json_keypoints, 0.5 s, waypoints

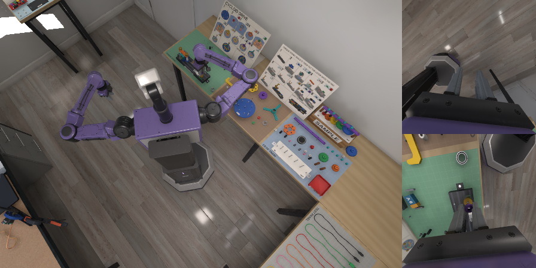R 463 -241 108, 0 0 -100, -57 82 0, 19. L 390 390 110, 0 0 -100, 98 -19 0, 31. Base. Camera -397 -141 1374, 31 -2 -95, -16 -99 -4
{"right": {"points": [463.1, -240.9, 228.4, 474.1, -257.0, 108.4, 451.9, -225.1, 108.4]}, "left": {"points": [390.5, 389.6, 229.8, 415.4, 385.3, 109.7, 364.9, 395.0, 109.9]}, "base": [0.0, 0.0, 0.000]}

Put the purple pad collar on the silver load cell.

{"right": {"points": [536.2, -204.8, 196.0, 544.2, -216.6, 76.0, 528.1, -191.6, 76.1]}, "left": {"points": [391.1, 389.9, 229.6, 416.1, 385.4, 109.4, 365.0, 395.2, 109.7]}, "base": [0.2, 0.0, 0.001]}
